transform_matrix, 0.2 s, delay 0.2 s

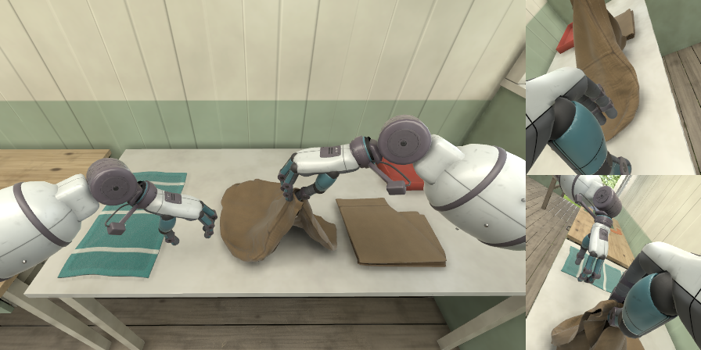R 541 -78 306, 7 30 -95, 22 93 31, 0, tips 17 53 151, 26 69 154, 6 71 155. L 528 195 164, 0 1 -100, -35 94 1, 65, tips 21 -16 153, 30 -101 155, 6 -101 155. Base. Head 0 42. Camera 146 0 728, 74 0 -67, 0 -100 0
right matrix: -0.972 0.223 0.074 0.541 0.235 0.925 0.298 -0.078 -0.002 0.307 -0.952 0.306; gripper: 0.000; thumb: 0.017 0.053 0.151; index: 0.026 0.069 0.154; middle: 0.006 0.071 0.155
left matrix: -0.939 -0.345 -0.001 0.528 -0.345 0.939 0.008 0.195 -0.002 0.008 -1.000 0.164; gripper: 0.065; thumb: 0.021 -0.016 0.153; index: 0.030 -0.101 0.155; middle: 0.006 -0.101 0.155
base: 0.000 0.000 0.000
head: -0.001 0.732

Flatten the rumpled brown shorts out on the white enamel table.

right matrix: -0.965 0.245 0.091 0.539 0.261 0.909 0.326 -0.069 -0.003 0.338 -0.941 0.335; thumb: 0.026 0.083 0.137; index: 0.029 0.046 0.144; middle: 0.006 0.059 0.149
left thumb: 0.021 -0.015 0.153
